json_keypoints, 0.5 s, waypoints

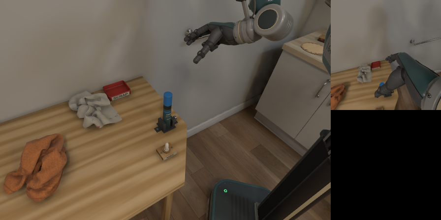R 437 -65 1153, 70 26 -67, 34 -94 -1, 96, tips 15 -12 123, 24 105 124, 6 106 125, -10 40 67, -22 39 60. Base. Camera 398 518 1469, 13 -69 -71, -97 -23 4
{"arm": {"points": [352.7, -96.1, 1233.4, 417.1, -10.7, 1153.9, 456.4, -119.9, 1153.1], "thumb": [15.0, -12.3, 123.0], "index": [23.7, 105.4, 124.3], "middle": [6.1, 106.3, 125.3], "ring": [-10.2, 39.8, 66.6], "little": [-21.6, 38.9, 60.2]}, "base": [0.0, 0.0, 0.000]}

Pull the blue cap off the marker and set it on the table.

{"arm": {"points": [352.4, -95.7, 1233.5, 416.9, -10.4, 1154.0, 456.1, -119.6, 1153.2], "thumb": [14.9, -12.0, 123.1], "middle": [5.4, 106.3, 125.3], "ring": [-10.4, 39.9, 67.0], "little": [-21.4, 38.9, 60.0]}, "base": [5.9, -39.0, 0.077]}
